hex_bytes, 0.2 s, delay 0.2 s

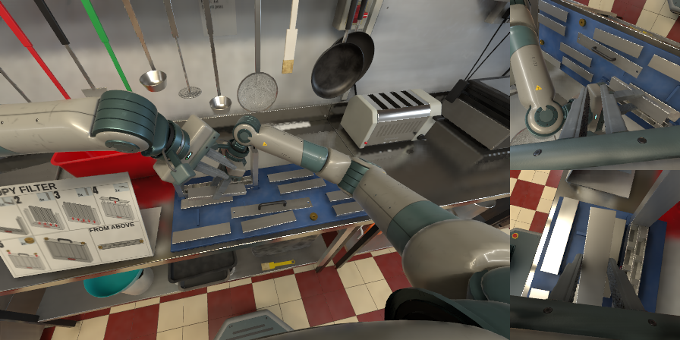R -138 583 413, -45 88 -17, -29 3 96, 41. L -71 387 337, 43 82 37, -62 57 -54, 20. Base. Head -12 49. Camera 710, 0 75 66, 100 0 0

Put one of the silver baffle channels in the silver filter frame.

7A06F267A874910790C0E8067FC800800800800D8B800800800800800
